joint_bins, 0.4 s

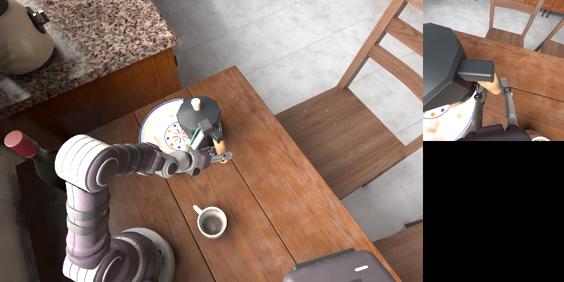R joints 6 28 -2 133 19 -22 6, 295 -120 105, 58 -41 -71, -32 -91 26, 24. Camera 36 -207 713, 42 17 -89, 29 -96 -5

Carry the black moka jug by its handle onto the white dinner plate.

80 168 148 95 174 149 180 0
